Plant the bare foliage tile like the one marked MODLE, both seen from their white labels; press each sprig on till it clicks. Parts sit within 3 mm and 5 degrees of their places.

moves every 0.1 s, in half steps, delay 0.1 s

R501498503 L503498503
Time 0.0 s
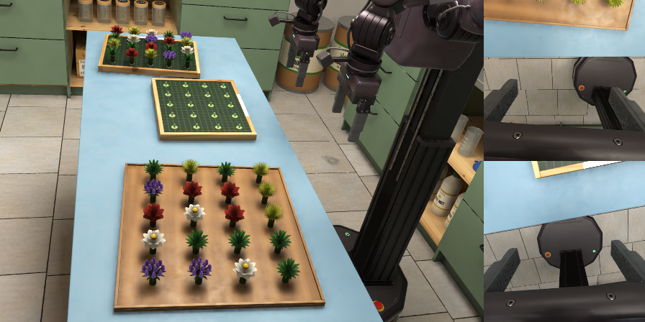C535 R559650569500600500487500599110e575528624 L576634481500600500487500599110e645537465

B500501496
B501504486
B502509472
B503514459
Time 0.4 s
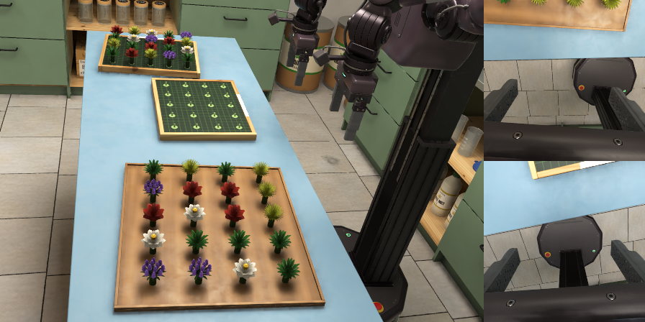C535 R558649571500600500492500600110e577528626 L572634483500600500492500600110e639537464

B504517448
R502500500 B506519439
B506521433
B506522429
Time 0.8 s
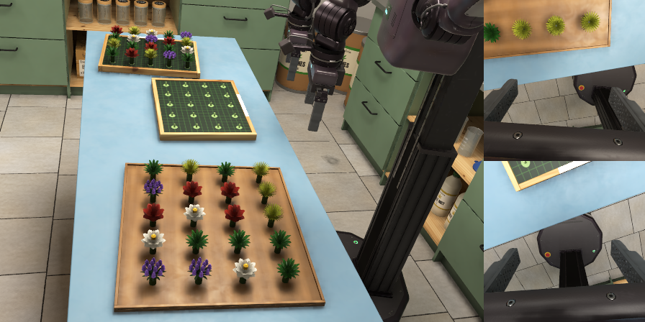C535 R556650580500600500510500600110e584528630 L553635490500600500510500600110e616537460

B506522428
B506522431
B506520436
B505518443
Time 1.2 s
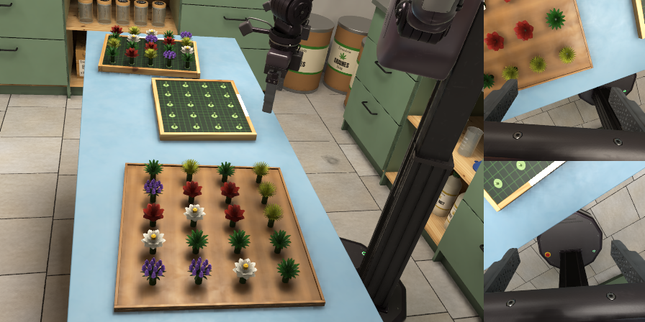C535 R555649591500600500531500595110e594528634 L533634504500600500531500595110e588537460

B504515453
B503511464
B502506478
B500503491
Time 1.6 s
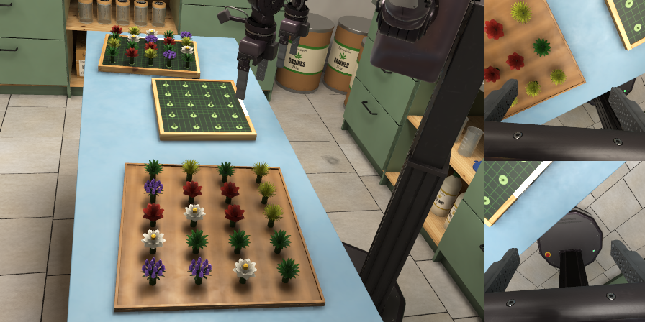C535 R556650596500600500542500591110e599527635 L523635513501600500542500591110e573537463

hold
L504498499
hold
hold
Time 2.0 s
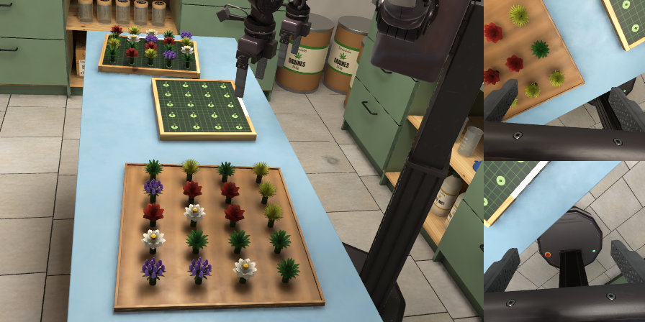C535 R556649596500600500542500591110e599527635 L524634513500600500542500591110e573537463

hold
hold
hold
hold
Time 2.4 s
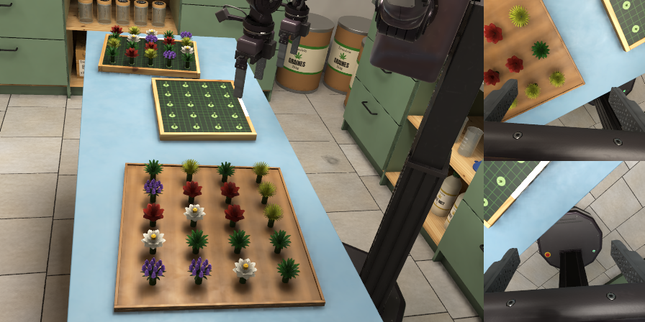C535 R556650597500600500542500591110e599528635 L523634513500600500542500591110e573537463

hold
E502500
E519498
E546494
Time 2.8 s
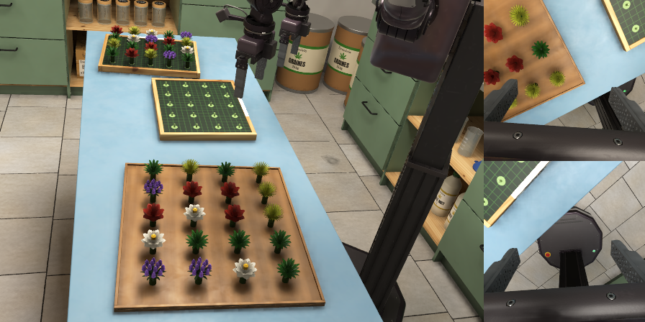C535 R556649596500600500542500591110e599528635 L524634513500600500542500591110e573537463

E570491
E578490
E563492
hold
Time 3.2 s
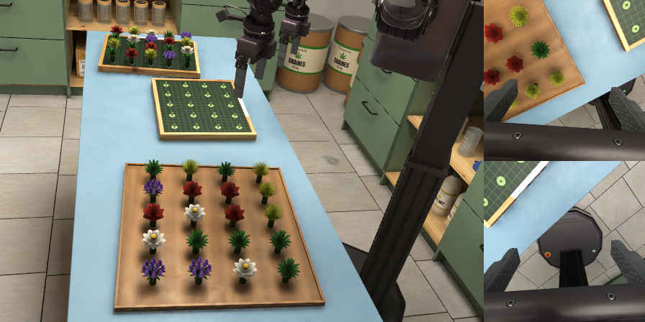C535 R556649596500600500542500591110e599528635 L524634513500600500542500591110e573537463

hold
hold
hold
hold
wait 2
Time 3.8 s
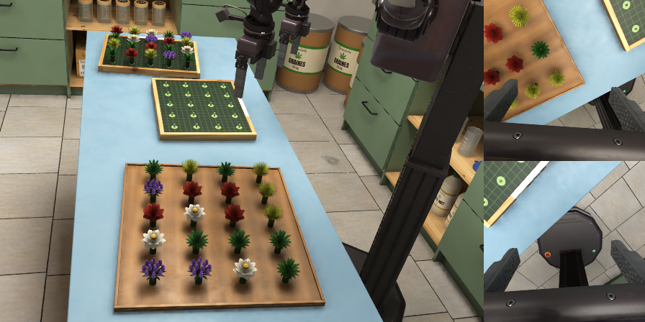C535 R556649596500600500542500591110e599528635 L524634513500600500542500591110e573537463

R513498510 L502502488502502502460
R525500522 L498508469501504504460
R543500537 L494514447503506507460
R557498551 L489520426507508509460e545514472
